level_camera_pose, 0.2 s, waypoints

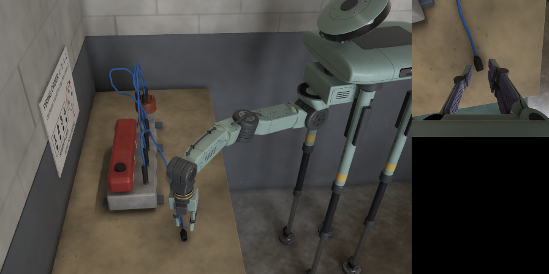R -52 1013 890, 2 99 10, 99 0 -13, 33. Base. Camera 1091, 1 60 80, 100 -2 0
R487753472502599510599500487033 B500500500

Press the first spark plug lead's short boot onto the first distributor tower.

R487755473501600505600499496031
